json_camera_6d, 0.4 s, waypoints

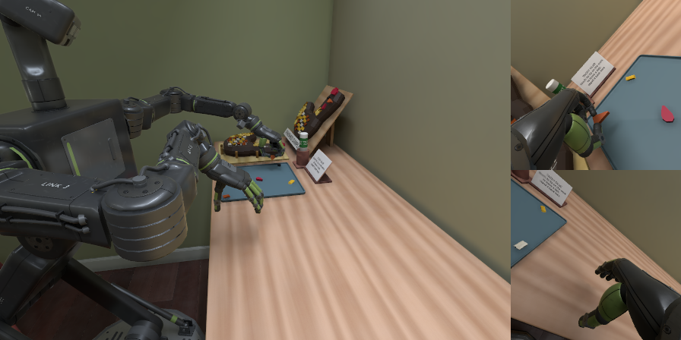R -47 94 708, 3 91 41, 100 -6 5, 88, tips 15 -5 124, 21 98 125, 4 98 126, -12 99 122, -28 99 105. L 73 -50 1101, 14 91 39, -96 4 26, 5, tips 18 -32 106, 18 -61 108, 7 -44 64, -10 -41 58, -21 -40 53. Base. Camera 461, -4 -91 -41
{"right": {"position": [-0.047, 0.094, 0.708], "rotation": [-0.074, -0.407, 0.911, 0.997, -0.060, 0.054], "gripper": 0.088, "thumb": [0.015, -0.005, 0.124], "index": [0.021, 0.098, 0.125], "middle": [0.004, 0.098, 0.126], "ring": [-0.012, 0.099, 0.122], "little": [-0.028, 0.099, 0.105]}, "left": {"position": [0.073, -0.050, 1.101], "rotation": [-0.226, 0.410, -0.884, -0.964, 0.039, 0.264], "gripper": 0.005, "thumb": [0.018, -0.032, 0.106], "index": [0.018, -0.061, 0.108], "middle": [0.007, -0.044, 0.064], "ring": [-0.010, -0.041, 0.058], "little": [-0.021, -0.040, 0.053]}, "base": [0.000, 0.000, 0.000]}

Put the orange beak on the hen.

{"right": {"position": [-0.048, 0.094, 0.708], "rotation": [-0.066, -0.411, 0.909, 0.997, -0.058, 0.046], "gripper": 0.088, "thumb": [0.015, -0.005, 0.124], "index": [0.021, 0.098, 0.125], "middle": [0.004, 0.099, 0.126], "ring": [-0.012, 0.099, 0.122], "little": [-0.028, 0.100, 0.105]}, "left": {"position": [0.074, -0.106, 1.181], "rotation": [0.025, 0.425, -0.905, -0.989, 0.141, 0.039], "gripper": 0.000, "thumb": [0.018, -0.035, 0.105], "index": [0.019, -0.057, 0.106], "middle": [0.007, -0.045, 0.064], "ring": [-0.010, -0.043, 0.057], "little": [-0.021, -0.041, 0.052]}, "base": [0.000, 0.000, 0.000]}
